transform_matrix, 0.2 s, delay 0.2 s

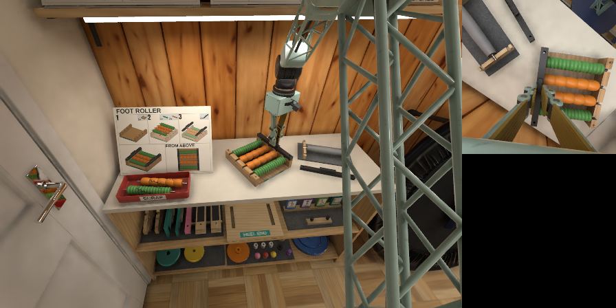R 825 -78 95, 0 1 -100, -48 88 0, 13. Base. Head -5 40. Camera 64 202 665, 76 -7 -64, -9 -100 0
matrix: -0.876 -0.481 0.001 0.825 -0.481 0.876 0.005 -0.078 -0.003 0.004 -1.000 0.095; gripper: 0.013
base: 0.000 0.000 0.000
head: -0.088 0.699

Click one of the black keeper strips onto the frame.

matrix: -0.876 -0.482 0.000 0.824 -0.482 0.876 0.001 -0.078 -0.001 0.000 -1.000 0.082; gripper: 0.000
head: -0.090 0.699
